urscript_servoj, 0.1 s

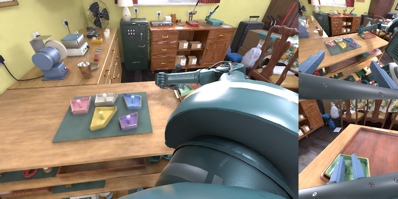R joints 33 78 -56 79 -156 95 109, 319 -731 59, -28 -86 -42, -96 24 15, 18. L joints 21 59 24 111 -47 90 -43, 356 287 364, 19 -94 -28, -98 -16 -13, 110. Torso joints 394. Base. Head -52 40. Camera 81 -67 491, 47 -61 -64, -79 -61 0
servoj([0.5830, 1.3615, -0.9776, 1.3828, -2.7301, 1.6503, 1.9026]) # right
rq_move(214) # right
servoj([0.3747, 1.0288, 0.4108, 1.9352, -0.8289, 1.5668, -0.7492]) # left
rq_move(0) # left
set_torso([0.394])
set_base([0.000, 0.000, 0.0000])
set_head([-0.9146, 0.6968])

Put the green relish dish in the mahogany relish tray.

servoj([0.5856, 1.3561, -0.9775, 1.3720, -2.7277, 1.6460, 1.8923]) # right
rq_move(172) # right
servoj([0.3768, 1.0296, 0.4080, 1.9351, -0.8291, 1.5656, -0.7489]) # left
set_head([-0.9124, 0.6961])
